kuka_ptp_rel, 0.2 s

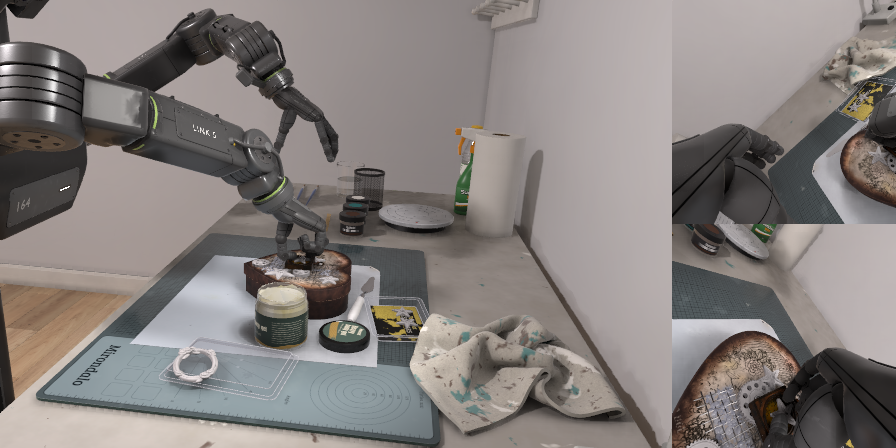R joints 112 26 -119 96 80 -40 47, 578 -34 67, 0 0 -100, 86 51 0, 7, tips 14 26 89, 15 54 90, 5 36 61, -8 34 54, -18 33 49. L joints 131 32 -115 101 89 -67 69, 554 99 218, 0 0 -100, -100 0 0, 81, tips 13 10 103, 18 -89 104, 3 -90 105, -11 -90 102, -24 -88 86. Torso joints 531. Camera 720 -884 397, -10 95 -29, 99 12 5

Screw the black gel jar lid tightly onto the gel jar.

R: PTP_REL {A1 0.24, A2 0.04, A3 0.15, A4 0.00, A5 0.38, A6 -0.21, A7 -0.26}
R: GRIP(13.4)
R: SET_thumb({thumb_x -0.2, thumb_y -2.4, thumb_z 0.1})
R: SET_index({index_x -0.2, index_y 2.1, index_z 0.2})
